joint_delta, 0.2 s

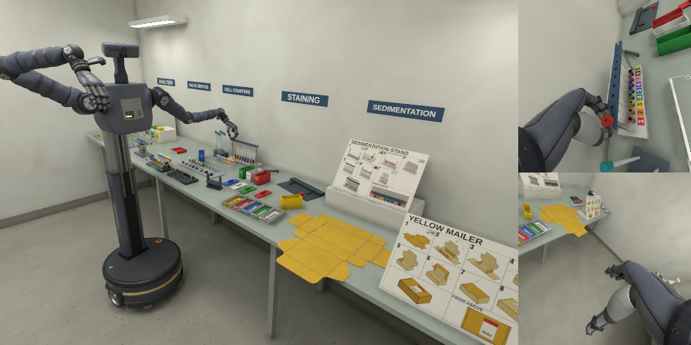R joints 9 120 21 118 109 -69 37, 425 -331 600, 0 0 -100, 100 0 0, 96, tips 15 -12 123, 21 106 124, 4 106 125, -13 107 122, -28 104 102. L joints -22 52 79 47 62 -75 -60, 155 831 200, 0 0 -100, -92 -38 0, 17, tips 15 -31 124, 23 -64 125, 6 -62 125, -10 -43 56, -22 -42 51. Torso joints 881. Base. Camera 1649 -938 777, -53 77 -36, 82 57 2

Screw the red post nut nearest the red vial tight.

R499500500499500501499500t500500500 L499493500516494503520486t501495498i500502499m499502499r500500500l500500500 B500500500
